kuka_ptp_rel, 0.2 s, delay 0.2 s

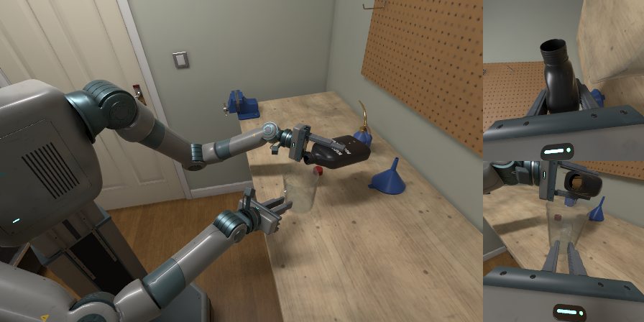R joints 49 -18 -83 68 -131 27 -3, 468 492 79, 10 90 -42, 99 -11 0, 21. L joints -10 31 44 99 -96 39 -131, 556 686 181, 100 5 -8, -7 -13 -99, 56. Torso joints 846. Camera 760 -1 718, -54 57 -62, 78 62 -11

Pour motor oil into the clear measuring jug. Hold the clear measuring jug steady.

R: GRIP(0.5)
L: PTP_REL {A1 0.03, A2 -0.03, A3 0.07, A4 -0.23, A5 0.54, A6 -0.05, A7 -1.58}
L: GRIP(45.7)
